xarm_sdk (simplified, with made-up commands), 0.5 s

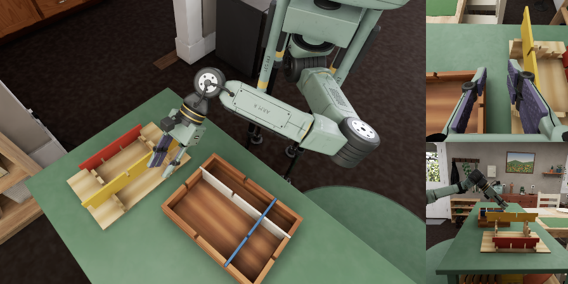R 753 -235 1025, 69 -23 -69, -32 -95 0, 33. Camera 986 11 1620, -50 -22 -84, -42 91 1
arm.set_servo_cartesian([752.9, -234.5, 1024.8, 179.9, -46.6, -18.7])
arm.set_gripper_position(234)

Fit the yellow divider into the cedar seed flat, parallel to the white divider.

arm.set_servo_cartesian([748.4, -306.8, 1037.1, 180.1, -47.8, -20.1])
